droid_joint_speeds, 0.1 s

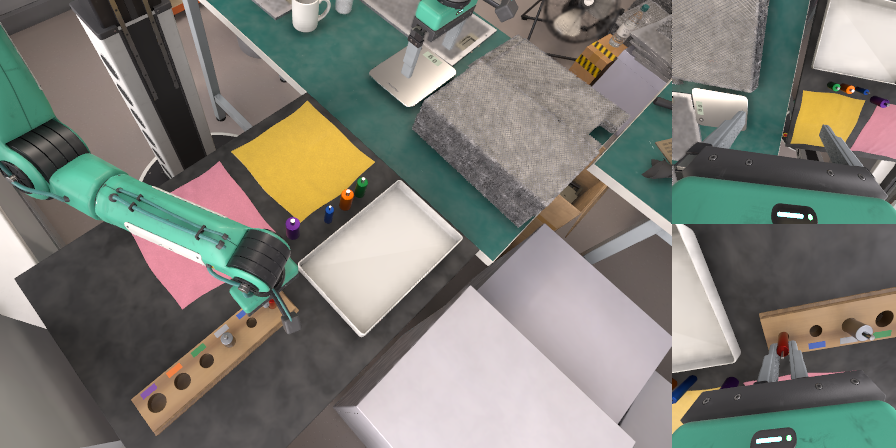R joints 24 9 -27 76 18 -93 24, 592 -161 63, 0 0 -100, -1 -100 0, 15. L joints 39 59 -48 117 67 -97 47, 485 328 290, 0 0 -100, 0 -100 0, 110. Torso joints 866. Base. Camera 775 -247 819, -25 34 -90, 68 73 9

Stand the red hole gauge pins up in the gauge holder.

[0.00, -0.01, -0.01, -0.07, -0.01, 0.07, -0.01, 1.00, 0.00, 0.00, 0.00, 0.00, 0.00, 0.00, 0.00, 0.00, 0.000, 0.000, 0.000, 0.00]
